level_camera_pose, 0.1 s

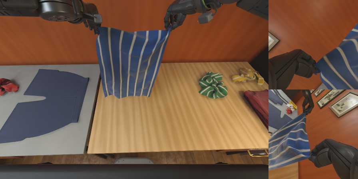R 138 210 431, 0 95 30, -79 -18 59, 0, tips 14 39 102, 18 50 106, 6 45 104, -11 42 102, -23 43 92. L -140 211 430, 0 94 34, -10 34 -93, 0, tips 15 -38 102, 19 -48 106, 7 -42 104, -11 -40 102, -23 -42 92. Base. Head 0 54. Camera 1523, 0 81 58, 100 0 0
R535552358500595530421482559000t500500500i500500500m500500500r500500500l500500500 L465553357500594534490534407000t500500500i500500500m500500500r500500500l500500500 B500500500 E500500

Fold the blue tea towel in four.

R535553358500595530421481559000t504532476i499474487m499491495r500501500 L466553358500594534490534407000t504466475i496526487m498508495 B496515510
